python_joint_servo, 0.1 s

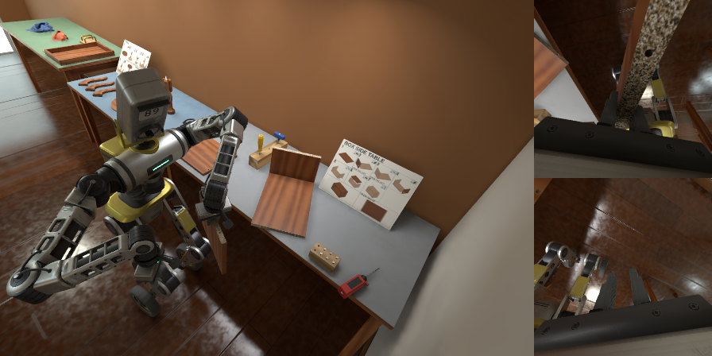R joints 67 65 -52 122 -90 109 23, 360 -274 942, 1 0 -100, 53 -85 0, 23. L joints 126 -1 -120 83 -38 84 33, 370 -20 985, -24 14 -96, -53 -85 0, 18. Torso joints 347. Base. Camera 817 -498 1780, -34 67 -66, 84 53 9
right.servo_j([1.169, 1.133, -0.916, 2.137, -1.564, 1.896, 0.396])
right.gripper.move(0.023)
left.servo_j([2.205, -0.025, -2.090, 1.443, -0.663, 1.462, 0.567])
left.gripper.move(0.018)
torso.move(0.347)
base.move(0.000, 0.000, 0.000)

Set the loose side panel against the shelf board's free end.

right.servo_j([1.168, 1.136, -0.915, 2.141, -1.563, 1.895, 0.398])
left.servo_j([2.208, -0.023, -2.088, 1.444, -0.661, 1.464, 0.568])
left.gripper.move(0.000)
base.move(0.060, -0.002, -0.048)
